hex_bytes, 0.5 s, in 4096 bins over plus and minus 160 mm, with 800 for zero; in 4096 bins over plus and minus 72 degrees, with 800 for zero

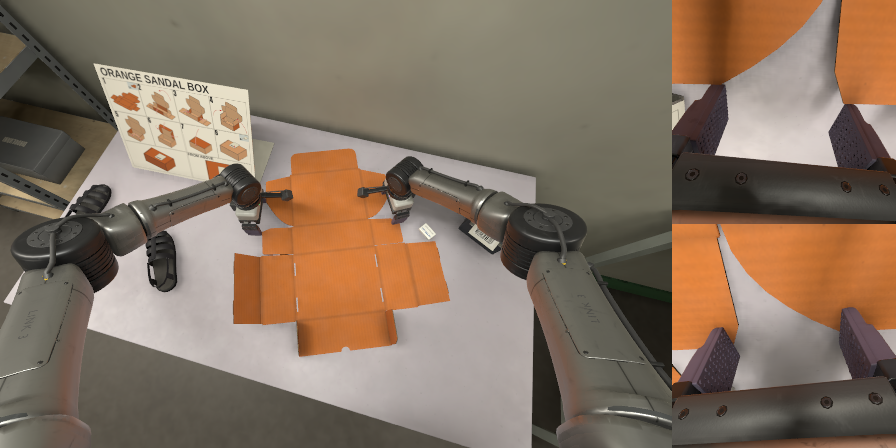R 172 790 369, 0 100 0, -24 0 97, 93. L -230 762 323, -3 100 -4, -2 -4 -100, 94. Base. Head 0 69. Camera 804, 0 93 36, 100 0 0

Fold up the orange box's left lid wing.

8008008008008008000139F37D86687C58107B8000800800800800800
